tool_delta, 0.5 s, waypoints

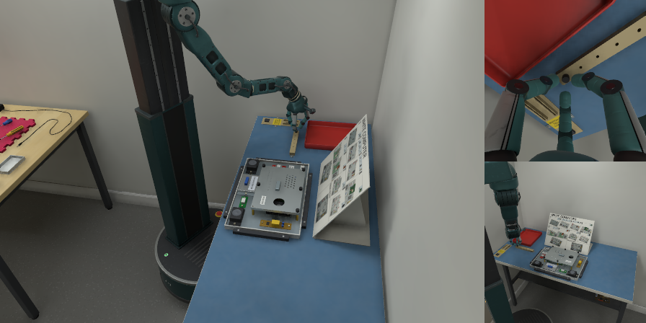R 208 995 1527, 1 100 0, -98 1 -19, 22, tips 0 -19 153, 17 10 152, -17 10 153. Base. Camera 1043, -3 62 79, 100 5 0

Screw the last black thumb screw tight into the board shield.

R503500517499500500489t500506500i496498500m505497500 B500500500
